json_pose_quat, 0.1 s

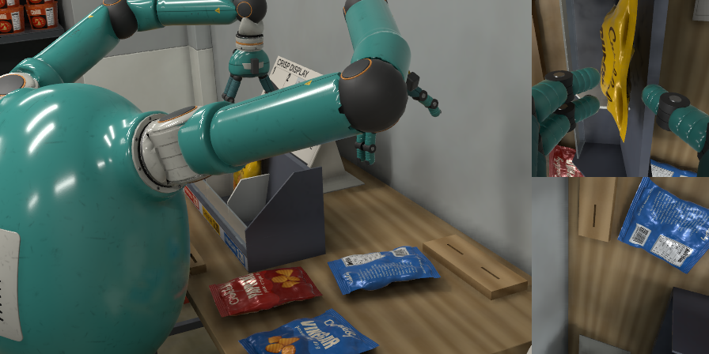R 380 -415 257, 24 -14 -96, -91 30 -27, 126, tips 0 -86 139, 12 85 140, -12 86 140. L 458 8 218, -3 9 -100, 85 -52 -7, 30, tips 0 25 145, 12 -23 147, -12 -23 147. Base. Camera -705 -1018 672, 71 60 -36, 63 -78 -7
{"right": {"position": [0.380, -0.415, 0.257], "rotation": [0.057, -0.578, 0.804, -0.129], "gripper": 0.126, "thumb": [0.000, -0.086, 0.139], "index": [0.012, 0.085, 0.140], "middle": [-0.012, 0.086, 0.140]}, "left": {"position": [0.458, 0.008, 0.218], "rotation": [0.045, -0.872, -0.488, -0.009], "gripper": 0.030, "thumb": [0.000, 0.025, 0.145], "index": [0.012, -0.023, 0.147], "middle": [-0.012, -0.023, 0.147]}, "base": [0.000, 0.000, 0.000]}

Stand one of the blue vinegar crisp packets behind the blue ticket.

{"right": {"position": [0.380, -0.415, 0.258], "thumb": [0.000, -0.086, 0.138]}, "left": {"thumb": [0.000, 0.024, 0.145], "index": [0.012, -0.023, 0.146], "middle": [-0.012, -0.024, 0.146]}, "base": [0.000, 0.000, -0.003]}
